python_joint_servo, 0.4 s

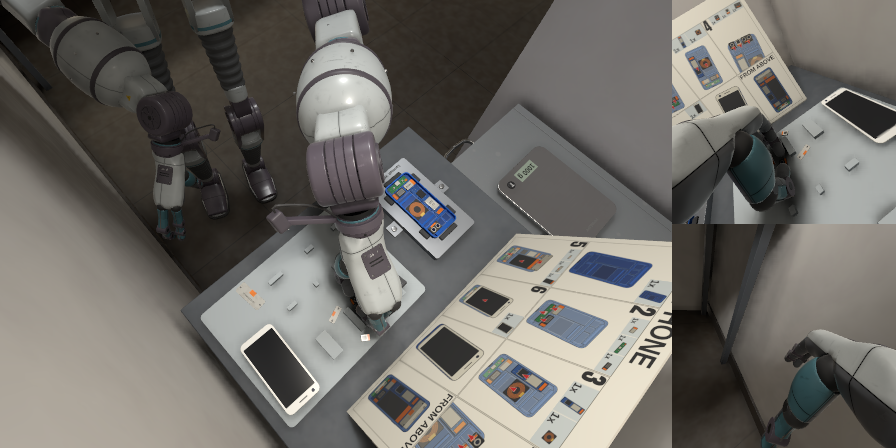R joints -12 12 -29 105 -38 -66 78, 337 -122 573, 1 1 -100, 82 -57 0, 119, tips 21 -14 152, 30 130 154, 6 130 154. L joints 33 13 -21 95 3 -78 36, 742 135 844, 2 -8 -100, -98 -22 0, 5, tips 24 -40 133, 27 -76 135, 9 -54 93. Torso joints 549. Base. Camera 832 25 1482, -33 19 -93, 38 92 5
right.servo_j([-0.202, 0.218, -0.506, 1.827, -0.657, -1.157, 1.357])
right.gripper.move(0.119)
right.move_thumb(0.021, -0.014, 0.152)
right.move_index(0.030, 0.130, 0.154)
right.move_middle(0.006, 0.130, 0.154)
left.servo_j([0.578, 0.221, -0.365, 1.663, 0.045, -1.361, 0.623])
left.gripper.move(0.005)
left.move_thumb(0.024, -0.040, 0.133)
left.move_index(0.027, -0.076, 0.135)
left.move_middle(0.009, -0.054, 0.093)
torso.move(0.549)
base.move(0.000, 0.000, 0.000)

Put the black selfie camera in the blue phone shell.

right.servo_j([-0.201, 0.218, -0.506, 1.828, -0.656, -1.158, 1.357])
right.move_middle(0.006, 0.130, 0.155)
left.servo_j([0.578, 0.221, -0.365, 1.662, 0.046, -1.360, 0.623])
left.gripper.move(0.000)
left.move_thumb(0.024, -0.045, 0.133)
left.move_index(0.027, -0.070, 0.135)
